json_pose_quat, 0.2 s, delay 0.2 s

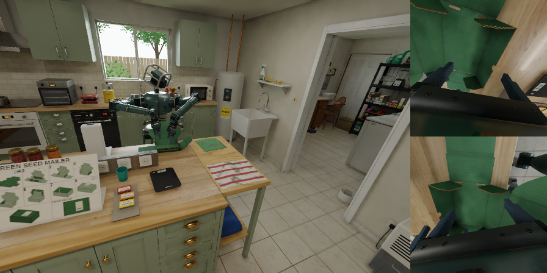R 411 -34 117, 8 13 -99, -95 -29 -11, 110. L 504 61 113, 2 -24 -97, 100 3 2, 110. Base. Camera 1848 -84 770, -86 30 -42, 30 95 6
{"right": {"position": [0.411, -0.034, 0.117], "rotation": [0.074, -0.802, 0.593, 0.007], "gripper": 0.110}, "left": {"position": [0.504, 0.061, 0.113], "rotation": [0.094, 0.692, 0.712, -0.080], "gripper": 0.110}, "base": [0.000, 0.000, 0.000]}

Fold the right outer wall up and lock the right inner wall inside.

{"right": {"position": [0.393, -0.044, 0.088], "rotation": [0.062, -0.806, 0.587, -0.045]}, "left": {"position": [0.503, 0.046, 0.050], "rotation": [0.091, 0.701, 0.703, -0.080]}}
